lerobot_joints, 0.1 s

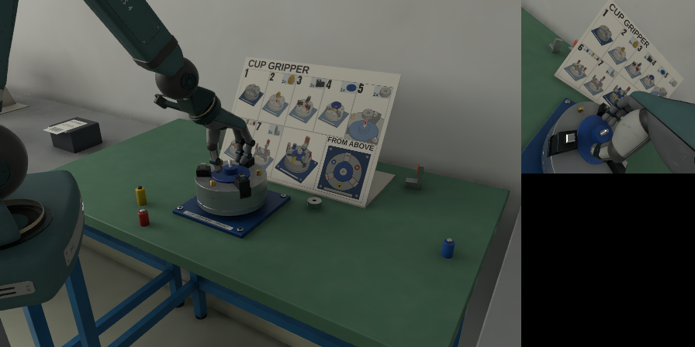R joints -28 10 136 -3 0, 444 222 110, 1 1 -100, 88 47 1, 44, tips 15 17 125, 24 76 125, 6 76 125. Torso joints 626. Base. Camera 303 -649 505, 21 88 -43, 97 -25 -3
{"j1.pos": -28.0, "j2.pos": 9.9, "j3.pos": 135.6, "j4.pos": -3.1, "j5.pos": 0.1, "grip.pos": 46, "thumb_x.pos": 15.1, "thumb_y.pos": 17.2, "thumb_z.pos": 124.5, "index_x.pos": 24.2, "index_y.pos": 76.4, "index_z.pos": 125.4, "middle_x.pos": 6.4, "middle_y.pos": 76.3, "middle_z.pos": 125.0, "t1.pos": 626.4, "forward.pos": 0.0, "left.pos": 0.0, "turn_left.pos": 0.0}

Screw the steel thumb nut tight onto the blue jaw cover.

{"j1.pos": -26.3, "j2.pos": 8.4, "j3.pos": 132.7, "j4.pos": 1.2, "j5.pos": 0.0, "grip.pos": 47, "thumb_x.pos": 15.1, "thumb_y.pos": 16.4, "thumb_z.pos": 124.0, "index_x.pos": 24.2, "index_y.pos": 76.2, "index_z.pos": 125.4, "middle_x.pos": 6.4, "middle_y.pos": 77.3, "middle_z.pos": 125.0, "t1.pos": 626.4, "forward.pos": 0.0, "left.pos": 0.0, "turn_left.pos": 0.0}
